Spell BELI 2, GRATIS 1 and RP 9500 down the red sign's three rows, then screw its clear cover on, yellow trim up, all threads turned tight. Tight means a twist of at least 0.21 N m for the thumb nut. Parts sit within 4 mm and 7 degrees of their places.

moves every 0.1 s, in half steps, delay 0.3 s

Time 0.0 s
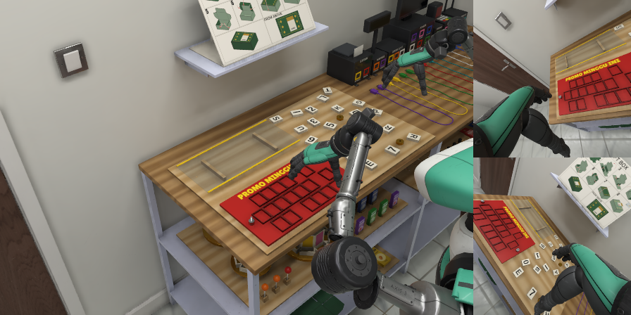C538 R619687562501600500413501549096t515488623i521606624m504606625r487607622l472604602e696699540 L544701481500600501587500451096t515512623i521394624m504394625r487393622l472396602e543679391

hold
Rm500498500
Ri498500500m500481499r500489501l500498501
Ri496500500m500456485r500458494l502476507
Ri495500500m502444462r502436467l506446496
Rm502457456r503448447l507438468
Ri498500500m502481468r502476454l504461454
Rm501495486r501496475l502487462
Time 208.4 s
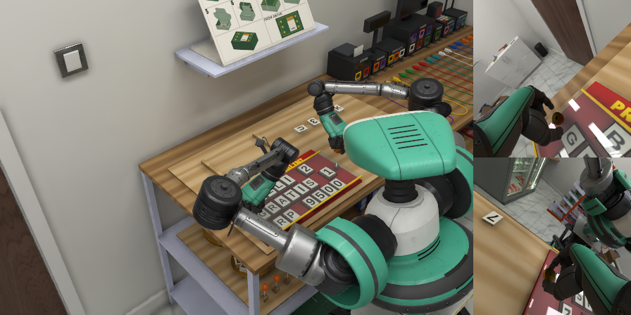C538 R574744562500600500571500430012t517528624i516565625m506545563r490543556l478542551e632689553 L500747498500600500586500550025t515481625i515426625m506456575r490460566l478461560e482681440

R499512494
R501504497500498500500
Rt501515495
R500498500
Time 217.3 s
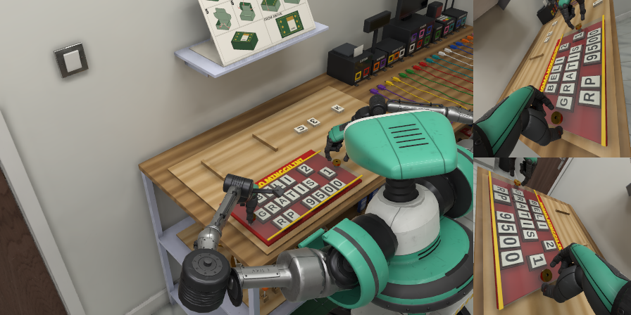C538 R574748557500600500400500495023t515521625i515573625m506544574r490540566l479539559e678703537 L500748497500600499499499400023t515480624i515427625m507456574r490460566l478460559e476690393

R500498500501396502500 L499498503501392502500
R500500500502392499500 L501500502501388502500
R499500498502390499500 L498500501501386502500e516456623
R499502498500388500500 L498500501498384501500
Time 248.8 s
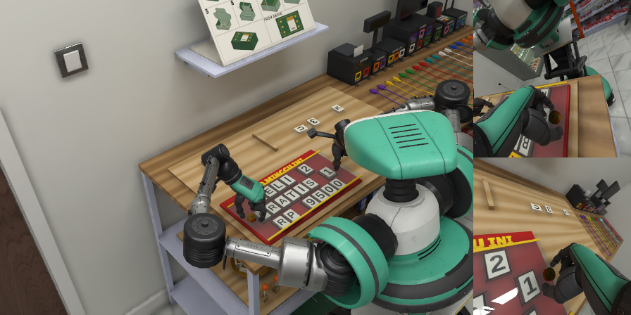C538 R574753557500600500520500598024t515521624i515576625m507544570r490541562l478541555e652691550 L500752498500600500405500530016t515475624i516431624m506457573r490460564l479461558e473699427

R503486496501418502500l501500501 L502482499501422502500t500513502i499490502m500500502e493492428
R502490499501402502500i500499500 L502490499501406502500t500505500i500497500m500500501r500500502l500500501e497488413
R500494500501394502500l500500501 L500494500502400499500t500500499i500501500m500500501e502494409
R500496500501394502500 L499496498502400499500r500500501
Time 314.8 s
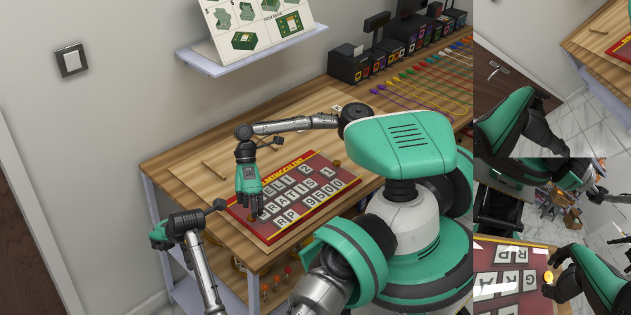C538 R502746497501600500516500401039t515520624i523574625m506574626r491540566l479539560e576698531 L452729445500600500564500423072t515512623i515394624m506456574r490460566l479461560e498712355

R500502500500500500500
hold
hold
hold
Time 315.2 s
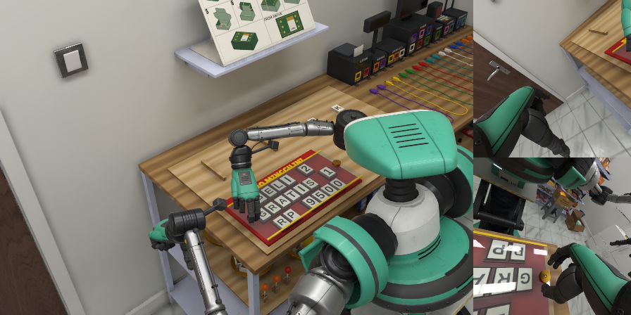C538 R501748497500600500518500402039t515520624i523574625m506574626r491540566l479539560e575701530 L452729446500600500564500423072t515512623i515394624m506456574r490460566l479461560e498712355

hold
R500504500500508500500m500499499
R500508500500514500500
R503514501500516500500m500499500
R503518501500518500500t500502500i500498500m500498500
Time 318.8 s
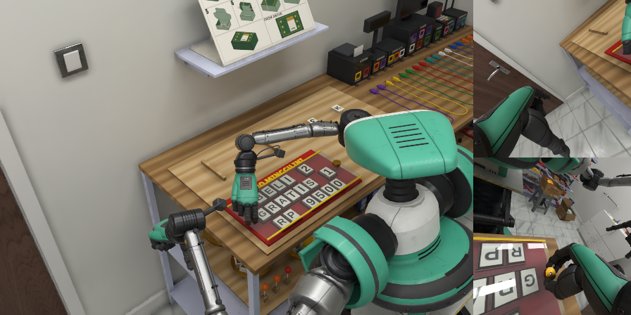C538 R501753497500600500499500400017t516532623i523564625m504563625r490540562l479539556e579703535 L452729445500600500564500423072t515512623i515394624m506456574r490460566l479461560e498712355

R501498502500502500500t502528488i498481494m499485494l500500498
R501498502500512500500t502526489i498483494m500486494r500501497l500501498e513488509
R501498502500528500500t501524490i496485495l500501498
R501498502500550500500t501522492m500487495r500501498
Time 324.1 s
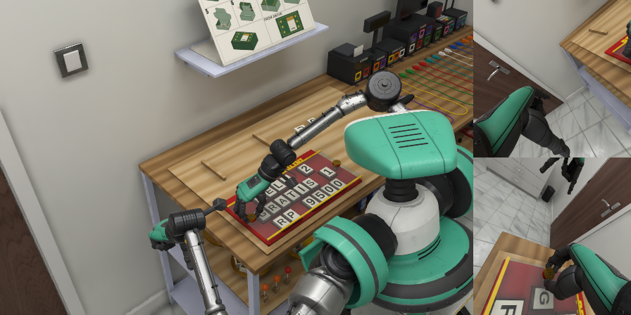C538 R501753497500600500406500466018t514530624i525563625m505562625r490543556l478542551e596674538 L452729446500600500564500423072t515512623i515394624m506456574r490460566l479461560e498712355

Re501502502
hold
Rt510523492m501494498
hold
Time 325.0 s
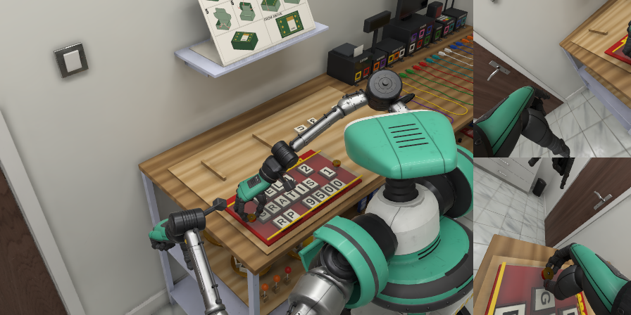C538 R501753497500600500403500474018t514529624i524564626m505560625r490543556l478542551e596674538 L452729446500600500564500423072t515512623i515394624m506456574r490460566l479461560e498712355

R502500499500488500500t500498500i500502500m500503500
R502500499500494500500t500495500i500505500m500507500r500499501l500499501
Rt501491500i500509500m501514500r500500503
R500498500t501499500i499501500m501505500r500499504l501498505
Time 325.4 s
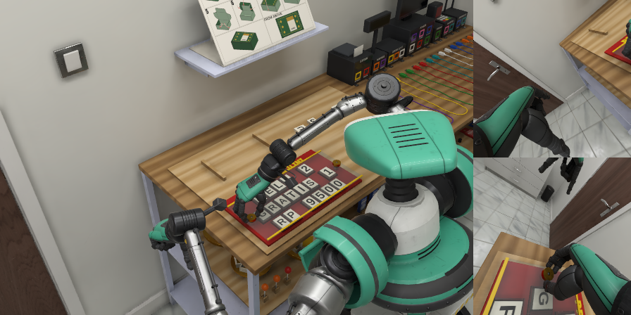C538 R501753497500600500407500464023t514527624i524566626m505562625r490543556l478542551e596679541 L452729446500600500564500423072t515512623i515394624m506456574r490460566l479461560e498712355

R500494500t501497500i499503500m501505500r500497505l501499503
R502488499t501497500i499503499m501503500r500498506l501498504
R502476499r500500504l501499505
R500468500i500503500r500501503
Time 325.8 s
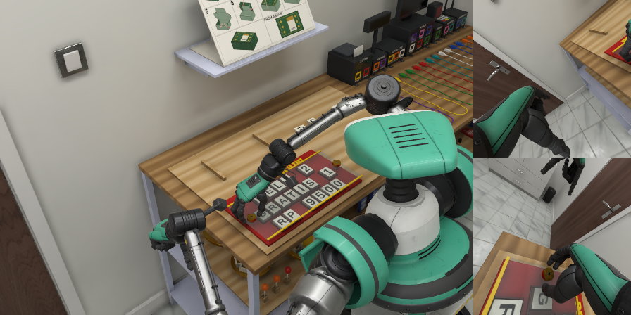C538 R501753497500600500407500463034t515522624i524571626m506571625r490541560l478540555e596679541 L452729445500600500564500423072t515512623i515394624m506456574r490460566l479461560e498712355

R500474500t500499500r500500502
R500484500
R500492500r500499501
hold
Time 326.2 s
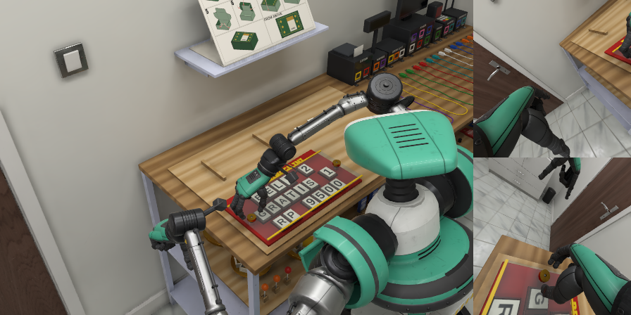C538 R501747497500600500407500463042t515518624i523576625m506575625r490541565l479539559e598678541 L452729445500600500564500423072t515512623i515394624m506456574r490460566l479461560e498712355

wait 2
Rt500497501i500504501m499496498
Rt500488502i497514502m499481487
Rt500478500i495524500m499473471
Rt500475498i493524497m500474456
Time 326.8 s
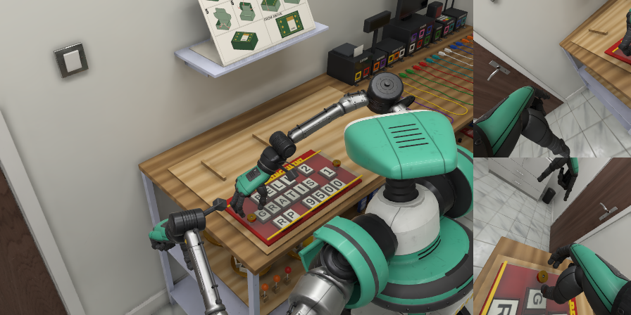C538 R501746497500600500407500463043t515518624i523576626m506575625r490540566l479539559e598677541 L452729445500600500564500423072t515512623i515394624m506456574r490460566l479461560e498712355

Rt500481497i494516496m501486467
hold
Rm500498493
Rm500500495
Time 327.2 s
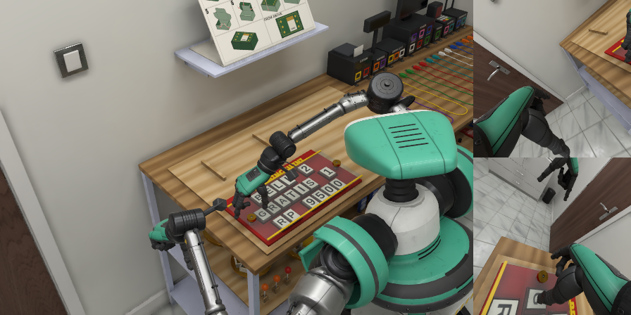C538 R501747497500600500407500463063t515495625i518601626m506545588r490540566l479539559e598677541 L452729445500600500564500423072t515512623i515394624m506456574r490460566l479461560e498712355

hold
hold
hold
R502500499500496500500t500504501i500496501
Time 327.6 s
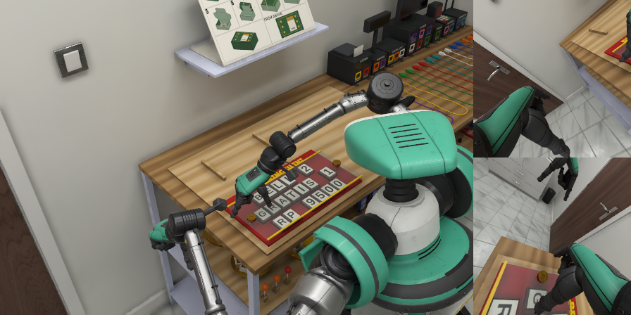C538 R501747497500600500407500463070t515488623i515604624m506543575r490540566l479539559e598678541 L452729445500600500564500423072t515512623i515394624m506456574r490460566l479461560e498712355

R502502499500494500500t500509501i500490501
R500504500500494500500t500513501i500488501
R500506500500492500500t500513500i500491499
R502506499500490500500t500512500i500491499
R502506499500488500500t500512500i500489500e497512504
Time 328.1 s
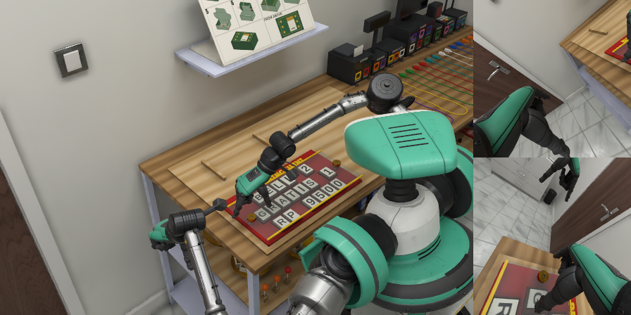C538 R501747497500600500408500461060t515494624i515596626m506543575r490540566l479539559e598679542 L452729445500600500564500423072t515512623i515394624m506456574r490460566l479461560e498712355

R502506499500488500500t500514500i500487500
R501506497500488500500t500512500i500487500
R502506499500490500500t500510500i500495500
R502506499500490500500t500502500i500495500
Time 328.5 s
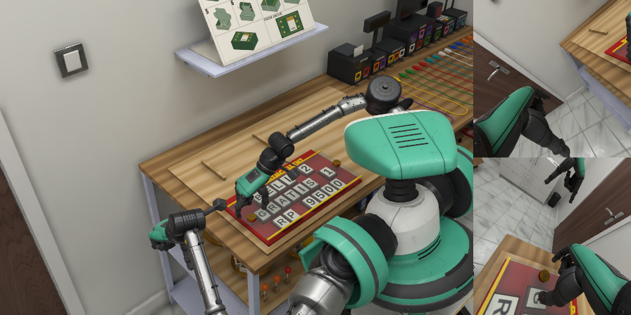C538 R501748497500600500411500454039t515510624i515583625m506543575r490540566l479539559e597682543 L452729445500600500564500423072t515512623i515394624m506456574r490460566l479461560e498712355

R502504499500490500500t500501500
R502506499500492500500t500501500
R500506500500494500500t501513498i501487498m500500498r500500498l500501498
R500506500500494500500t500502500i500498500m500501500r500501500l500501500
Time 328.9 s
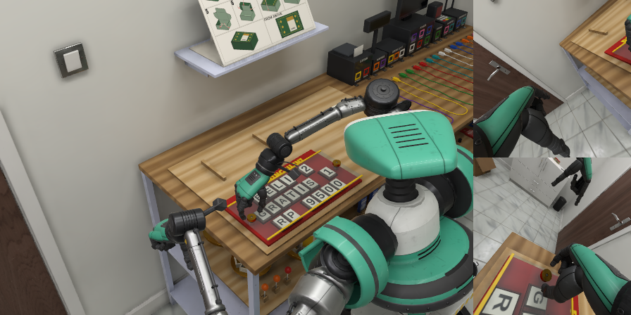C538 R501750496500600500415500447024t515520624i515574625m506543574r490540566l479539559e597685544 L452729445500600500564500423072t515512623i515394624m506456574r490460566l479461560e498712355

R502506499500494500500t501510498i501490498m500500498r500500499l500500499
R502506499t499495501i499506501m500500501r500500501l500500501
R500506500
R500508500i499507501r500500501
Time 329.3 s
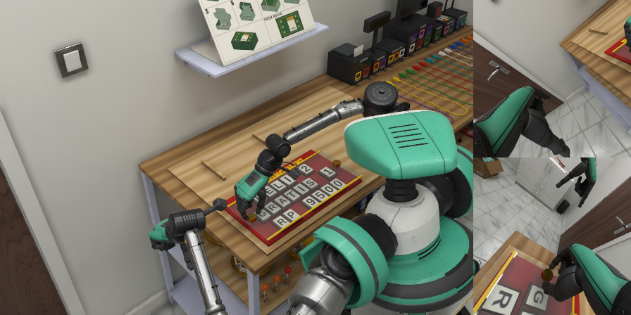C538 R501751496500600500418500442014t516526624i516567625m506544573r490540565l479540559e596688545 L452729445500600500564500423072t515512623i515394624m506456574r490460566l479461560e498712355

R500506500i499503500
R500504500t500499500i500501500
hold
Ri500499500
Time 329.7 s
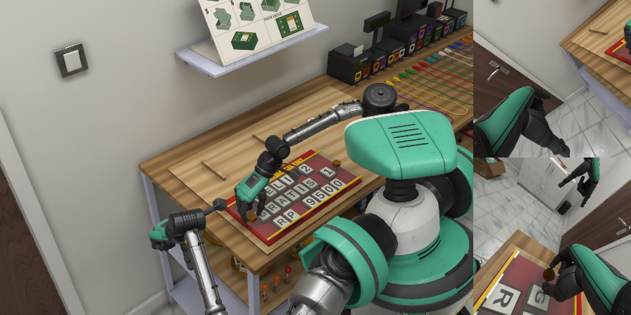C538 R501753496500600500419500442020t515522625i515572626m506543574r490540566l479539559e596688545 L452729445500600500564500423072t515512623i515394624m506456574r490460566l479461560e498712355

R500500500
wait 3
Rt500506500i500494500
Rt500511500i500489500
Rt501511498i501490498m500500499r500500499
Rt502524492i503477492m500500497r500500497l500500498
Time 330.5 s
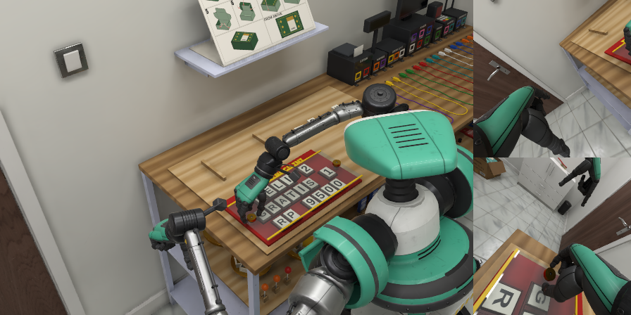C538 R501753496500600500419500442021t515522625i515572625m506543574r490540566l479539559e596689545 L452729445500600500564500423072t515512623i515394624m506456574r490460566l479461560e498712355

Rt504534484i506466483l501500497
Rt505537482i507463481m500500497r500500497
Rt505537482i507463481m500500497r500500497l501501498
Rt506538481i507461480m500500497r500500497l501500498
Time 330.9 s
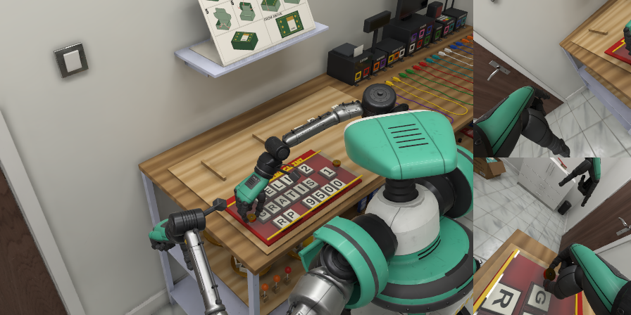C538 R501753496500600500419500442009t515530624i515565625m506544572r490540564l478539558e596689545 L452729445500600500564500423072t515512623i515394624m506456574r490460566l479461560e498712355

Rm500500497r500500497l500500498
Ri507462480m500500497r500500497l500500498
Rt506536482i507463481m500500497l500500498
R500498500500506500500t505534484i506465483m500500497r500501497l500501498
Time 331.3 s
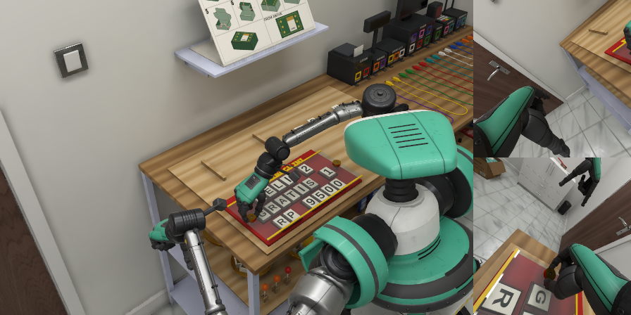C538 R501753496500600500419500442008t515531624i516565625m506544569r490540561l479540555e596689545 L452729445500600500564500423072t515512623i515394624m506456574r490460566l479461560e498712355

R500498500500520500500
R502498499500530500500t505533485i506466484m500501498l500501498e502452486
R502498499500538500500m500501498r499501499
R500498500502532499500i505467485l500501499
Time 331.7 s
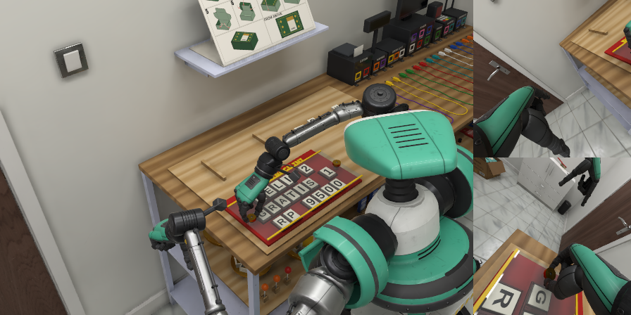C538 R501753496500600500418500443008t515531624i516565625m506544565r490540558l479540553e596688545 L452729446500600500564500423072t515512623i515394624m506456574r490460566l479461560e498712355

R498498501500518500500t510532486r499502499
R499498503
hold
Rt513532486i505469486
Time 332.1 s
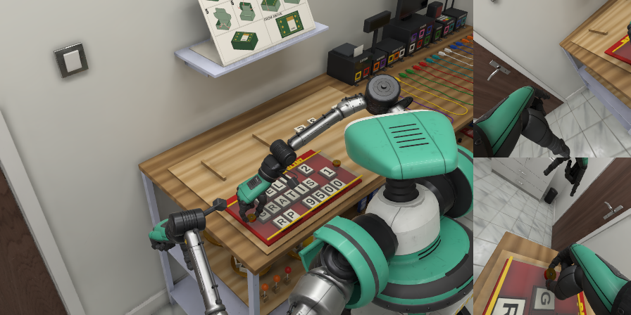C538 R502753496500600500406500465009t509531623i516565625m506545563r490542556l478541551e596677540 L452729445500600500564500423072t515512623i515394624m506456574r490460566l479461560e498712355

hold
hold
R501498502500514500500
R500496500500526500500e498468481
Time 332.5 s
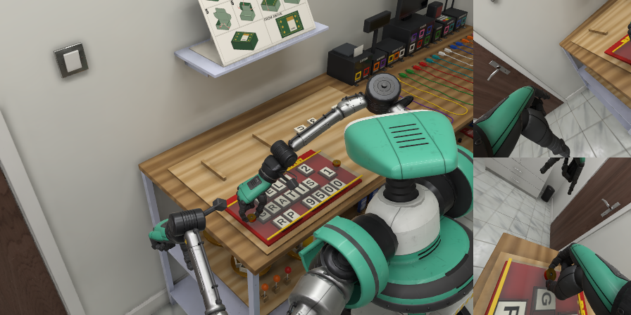C538 R502753496500600500406500466009t510531623i516565625m506545563r490543556l478542551e596677540 L452729445500600500564500423072t515512623i515394624m506456574r490460566l479461560e498712355

R500498500502520499500e500484491
hold
R501498502500504500500t514532486i505470487
hold
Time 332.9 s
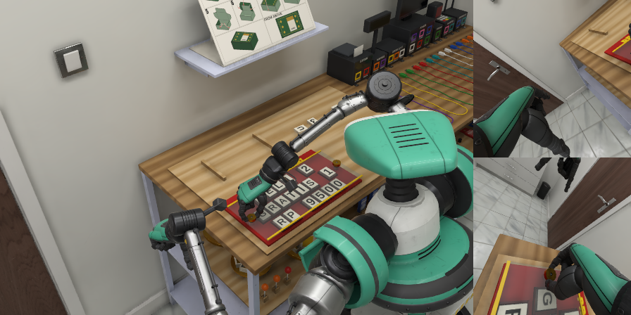C538 R501753496500600500403500476009t511531624i516565625m506545563r490543556l478542551e596674538 L452729445500600500564500423072t515512623i515394624m506456574r490460566l479461560e498712355

hold
R500498500500510500500e502496499
R502498499500518500500e502496499
R502498499500522500500e496498497
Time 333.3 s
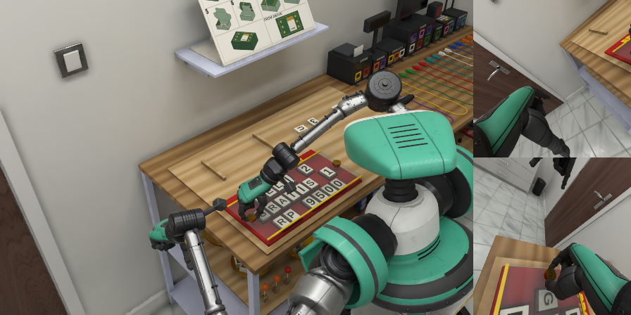C538 R501753496500600500403500477009t511530624i516565625m506545563r490543556l478542551e596674538 L452729445500600500564500423072t515512623i515394624m506456574r490460566l479461560e498712355

R500498500500524500500
R502498499500518500500t515532486
hold
hold
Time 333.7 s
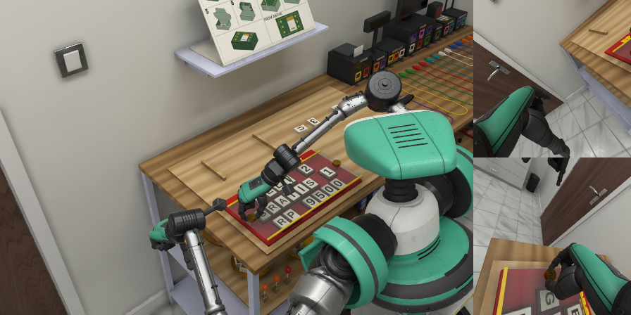C538 R501753496500600500401500489009t511530624i516565625m506545563r490543556l478542551e595674538 L452729446500600500564500423072t515512623i515394624m506456574r490460566l479461560e498712355

hold
hold
R501498502500516500500
R503498501500530500500t517532485i505470487e492498493
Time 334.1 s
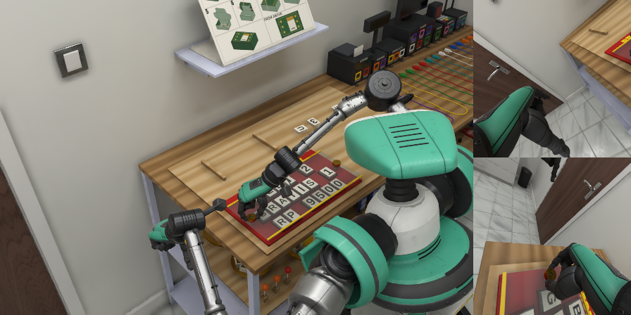C538 R501753496500600500400500494009t511531624i516565625m506545563r490543556l478542551e595673537 L452729446500600500564500423072t515512623i515394624m506456574r490460566l479461560e498712355

R502498499502538499500e489506496
R502498499500540500500
R503498501500528500500
R503498507502514499500t496526488i506468485
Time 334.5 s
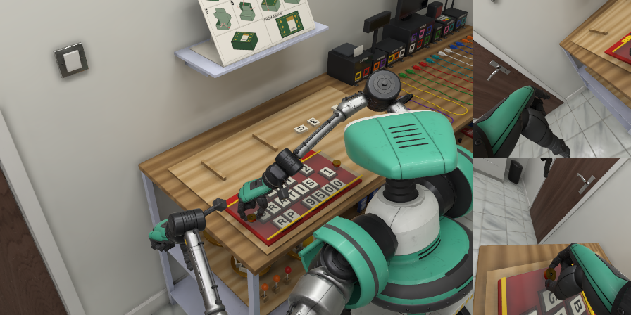C538 R501753496500600500401500510009t511530624i516565625m506545563r490543556l478542551e594674537 L452729445500600500564500423072t515512623i515394624m506456574r490460566l479461560e498712355

Rt491505499i505473487
Rt491499503i504479490
Rt492497504i503481492
R507496501t492495504i503484493
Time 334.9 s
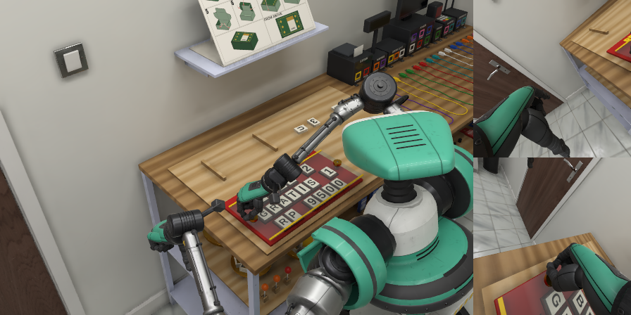C538 R500754495500600500403500523000t526559612i517555622m506545563r490543556l478542551e592673535 L451729445500600500564500423072t515512623i515394624m506456574r490460566l479461560e498712355

Rt490475511i498506503m500499505r500499504l501498504
Rt489476510i497507502m500499511r500498510l501497508
Rt490477510
R503500501t489480507m500500507r500499506
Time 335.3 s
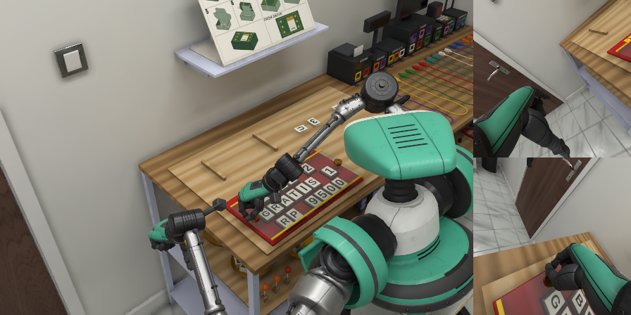C538 R501753496500600500403500523000t528555615i519554624m506544564r490542557l478541552e592673535 L452729446500600500564500423072t515512623i515394624m506456574r490460566l479461560e498712355

Rt487479506
Rt485478505i499500500l500500501
Rt483475505
Rt482473505
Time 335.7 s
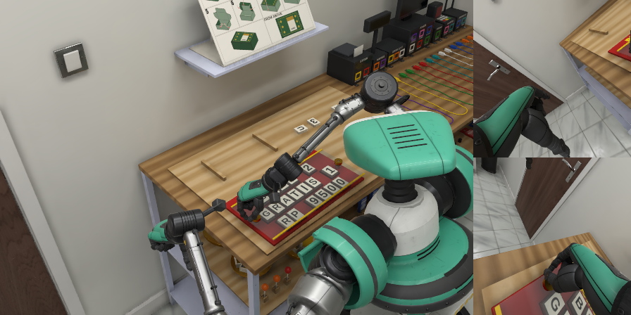C538 R500753495500600500403500523000t524547620i516561625m506543574r490540566l479539559e592673535 L452729445500600500564500423072t515512623i515394624m506456574r490460566l479461560e498712355

R509502505t481471504
R509498505t481469504
R508492503t480467503
R508484503t480468502
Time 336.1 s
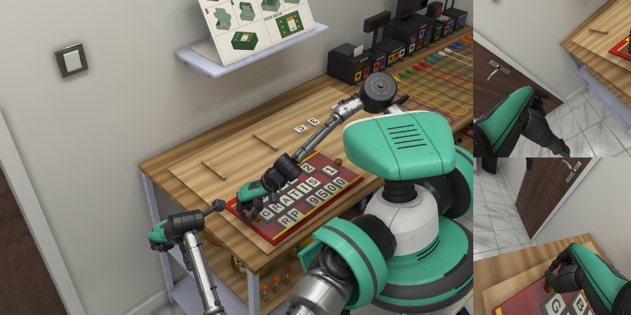C538 R500753495500600500403500523000t520544621i515561625m506543574r490540566l478539560e591673534 L452729445500600500564500423072t515512623i515394624m506456574r490460566l479461560e498712355

R505478502t482468499i499504500
R506478504t486467496i499510500
R509478505500496500500t501484498i500513500
R518476516500488500500t512507500
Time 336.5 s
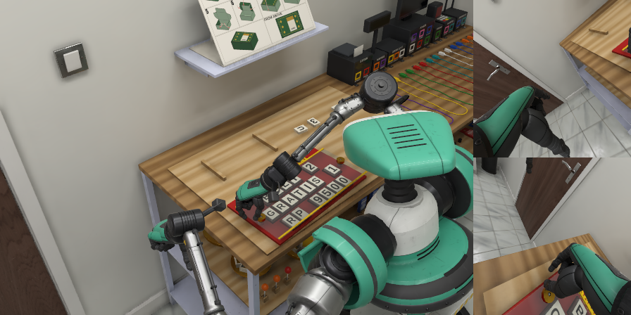C538 R500750495500600500403500524019t505519625i515561625m506543574r490540566l478539560e592672534 L452729445500600500564500423072t515512623i515394624m506456574r490460566l479461560e498712355

R536478530500478500500t513499502i500505500e556494531
R556486549500468500500t510503501
R573492563500460500500t505505500
R587498574500450500500t502511500
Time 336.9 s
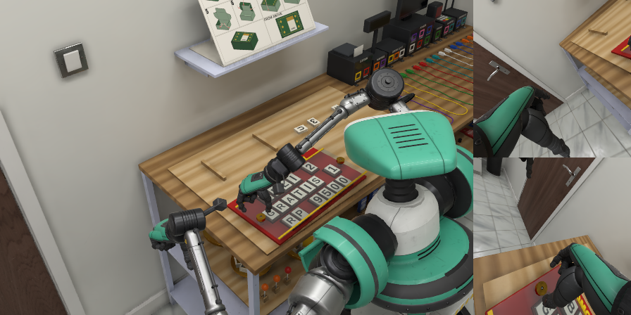C538 R504745498500600500401500515036t511508624i515574625m506543574r490540566l478539560e599671538 L452729445500600500564500423072t515512623i515394624m506456574r490460566l479461560e498712355

R595500579500446500500t500512500e626558552
R596502583499444498500t500507500i501493499m500500499l501500499e622566538
R598500582499444498500t500501500i500499500m499500500l501500500e610570524
R598500582501444497500t500503500i500501500e595562511
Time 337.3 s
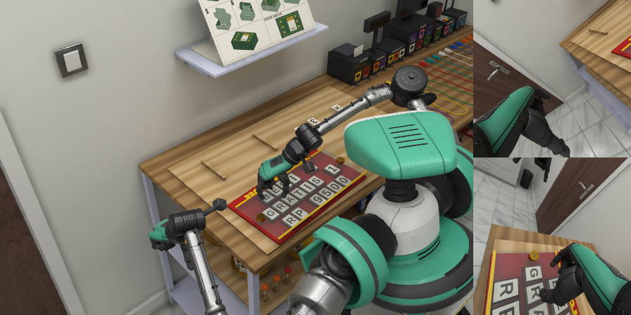C538 R519744511500600500401500486031t515513624i515574625m506543574r490540566l478539560e616676547 L452729446500600500564500423072t515512623i515394624m506456574r490460566l479461560e498712355

R598502582501444497500e582554501
R596500583499442498500e566540496
R596500583499442498500m501500500
R596500583501444497500
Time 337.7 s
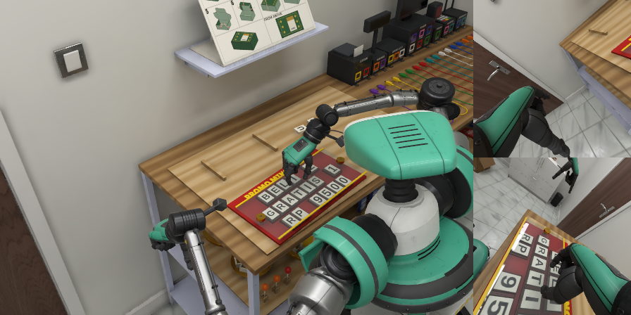C538 R542744531499600501417500444025t515518625i515573625m506543574r490540566l479539560e645693553 L452729445500600500564500423072t515512623i515394624m506456574r490460566l479461560e498712355

R595500579501446497500
R586502570499450498500e512506497
R572506559499458498500
R555512547501468497500
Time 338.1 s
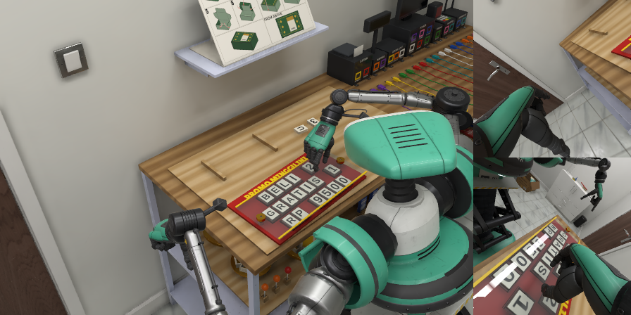C538 R563744548499600501447500415024t515520625i515574625m507543574r490540566l479539560e654699551 L452729446500600500564500423072t515512623i515394624m506456574r490460566l479461560e498712355

R540516534501476497500
R524514522501486497500
R512512512501494497500
hold
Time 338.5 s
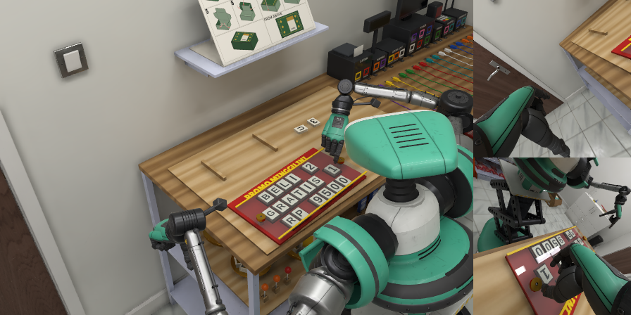C538 R575746558499600500470499405024t515520625i515574625m507543574r490540566l479539560e656700551 L452729446500600500564500423072t515512623i515394624m506456574r490460566l479461560e498712355

R500502500
hold
hold
hold
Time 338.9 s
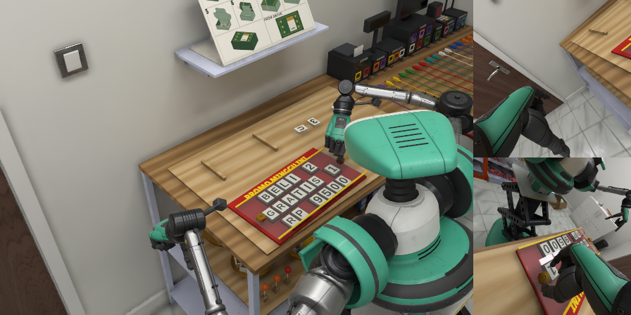C538 R577748560500600500472500404024t515520625i515574625m507543574r490540566l479539560e655700551 L452729445500600500564500423072t515512623i515394624m506456574r490460566l479461560e498712355

R503504505500496500500t500502500i500499500
R506512508500494500500t500507499i500495499m500500499r500500499l500500499
R505520506t500501500i500498500m499500500r501500500l500501500
R501522502t500505499i500496499
R500516500t500498500i500501500m500500501r500500501l500500501
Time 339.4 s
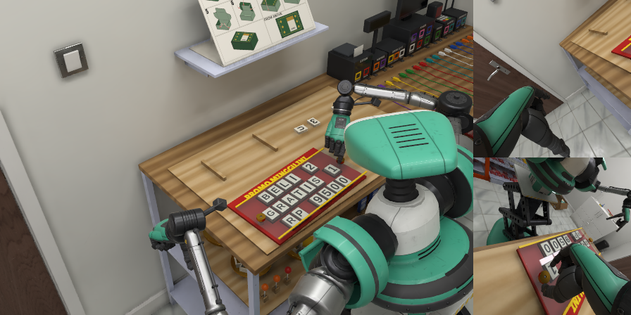C538 R577749561500600500474500403021t515522624i515573625m507543574r490540566l479539560e655701551 L452729445500600500564500423072t515512623i515394624m506456574r490460566l479461560e498712355

R500510500t500498500
Ri500502501
hold
hold
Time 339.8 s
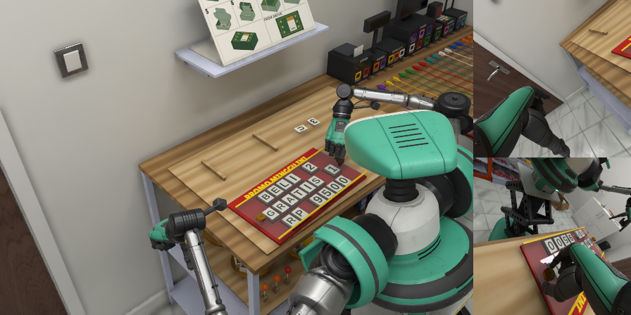C538 R577753561500600500475500403019t515523624i515571625m506543574r490540566l479539560e655702551 L452729446500600500564500423072t515512623i515394624m506456574r490460566l479461560e498712355

R502500499t500502500i500499500
Rt501509499i501492499m500500499r500500499l500500499
Rt502522495i502480495m500500497r500500497l501500497
Rt504534487i505467487
Rt504538482i506463481m500500497r500500497
